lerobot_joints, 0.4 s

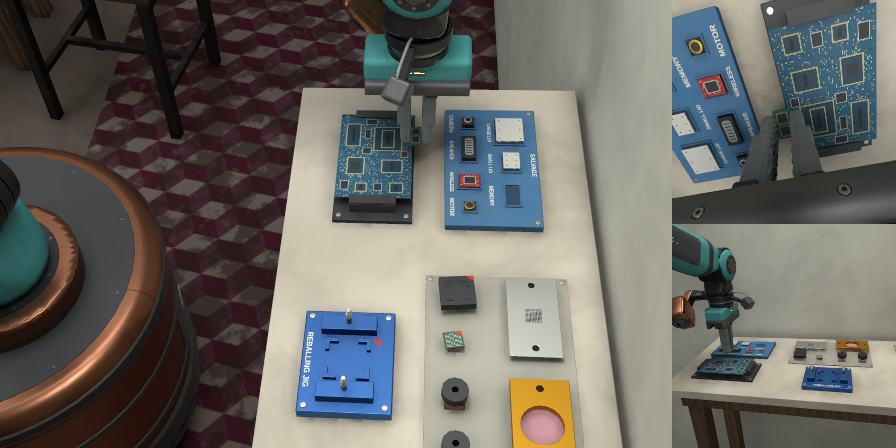R joints -20 7 103 0 70 -95, 670 223 54, 0 0 -100, -91 -42 0, 12. Camera 990 -457 799, -34 54 -77, 87 49 -5
{"j1.pos": -20.1, "j2.pos": 6.9, "j3.pos": 103.1, "j4.pos": 0.0, "j5.pos": 69.9, "j6.pos": -94.9, "grip.pos": 11}

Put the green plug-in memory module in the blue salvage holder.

{"j1.pos": -17.2, "j2.pos": 14.8, "j3.pos": 93.0, "j4.pos": -0.1, "j5.pos": 72.0, "j6.pos": -97.7, "grip.pos": 0}
